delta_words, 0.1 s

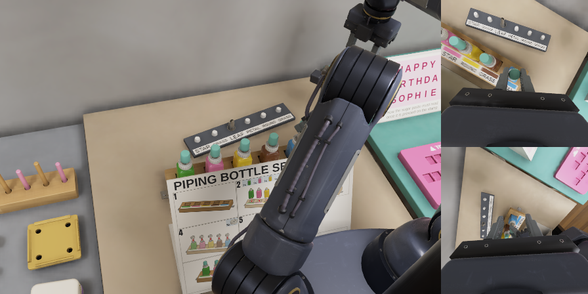R 377 630 803, 0 100 0, 73 0 -68, 47. L 262 784 715, -33 86 38, 75 0 66, 24. Base. Camera 951, 4 78 63, 100 -5 0

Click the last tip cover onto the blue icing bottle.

R right 0 L down 21 near 2 tipaway 0 close 24 B500500500
